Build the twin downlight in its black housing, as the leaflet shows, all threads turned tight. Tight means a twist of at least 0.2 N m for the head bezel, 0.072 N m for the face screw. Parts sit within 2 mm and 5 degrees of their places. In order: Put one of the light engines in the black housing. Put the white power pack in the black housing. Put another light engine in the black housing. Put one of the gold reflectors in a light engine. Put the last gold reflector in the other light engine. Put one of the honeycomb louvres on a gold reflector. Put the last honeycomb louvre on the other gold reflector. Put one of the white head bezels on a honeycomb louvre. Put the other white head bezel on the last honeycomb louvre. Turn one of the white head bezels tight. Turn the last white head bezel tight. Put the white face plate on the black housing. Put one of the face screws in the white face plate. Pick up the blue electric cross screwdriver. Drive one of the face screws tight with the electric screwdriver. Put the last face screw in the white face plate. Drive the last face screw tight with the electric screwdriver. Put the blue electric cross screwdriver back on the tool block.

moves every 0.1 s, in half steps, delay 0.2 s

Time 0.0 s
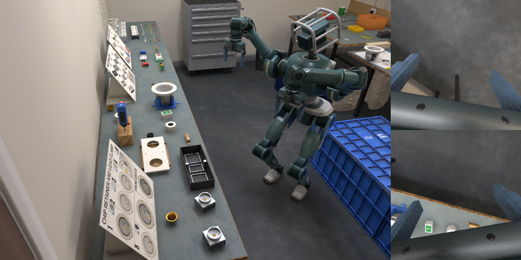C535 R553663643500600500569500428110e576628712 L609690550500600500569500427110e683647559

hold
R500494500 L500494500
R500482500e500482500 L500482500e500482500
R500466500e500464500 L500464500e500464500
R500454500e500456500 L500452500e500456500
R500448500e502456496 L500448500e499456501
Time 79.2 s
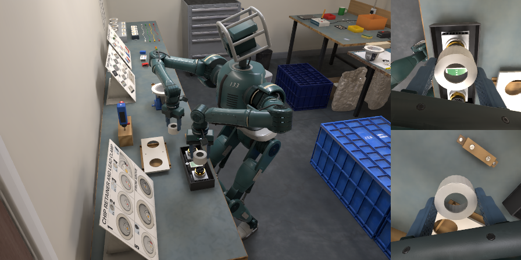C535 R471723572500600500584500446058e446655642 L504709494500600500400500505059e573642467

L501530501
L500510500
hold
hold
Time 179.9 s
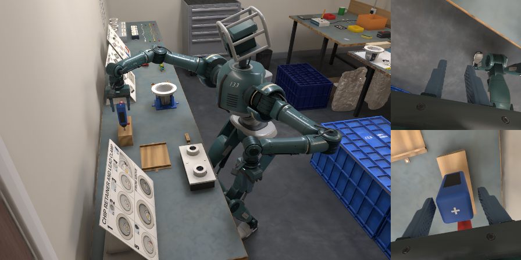C535 R405693572500600500402500481071e448644634 L551723463500600500453500588034e625671474

R500440500 L500500500500500500540
R500470500 L500500500500500500540
L500500500500500500540
R500500500 L500500500500500500536
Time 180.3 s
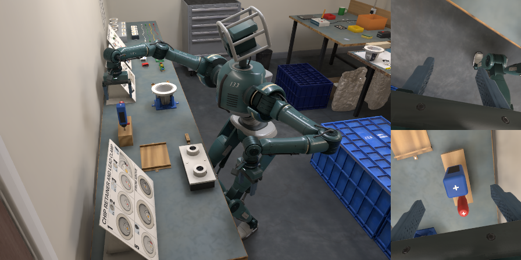C535 R405677572500600500402500481107e452637630 L551723463500600500453500588070e625671474

hold
hold
hold
hold
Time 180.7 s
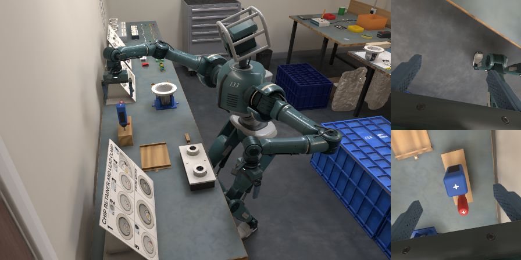C535 R405677572500600500402500481110e452636629 L551723463500600500453500588106e625671474

hold
hold
hold
hold
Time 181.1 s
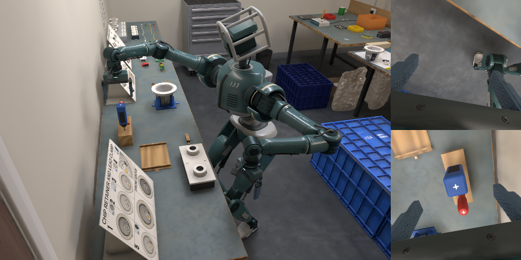C535 R405677572500600500402500481110e452636629 L551723463500600500453500588110e625671474

hold
hold
hold
hold
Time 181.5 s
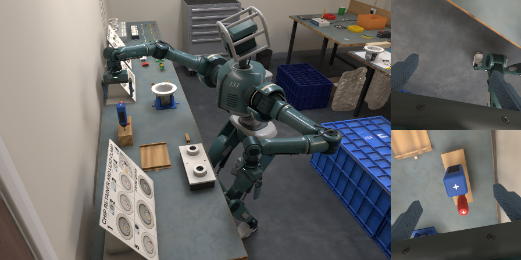C535 R405677572500600500402500481110e452636629 L551723463500600500453500588110e625671474

done
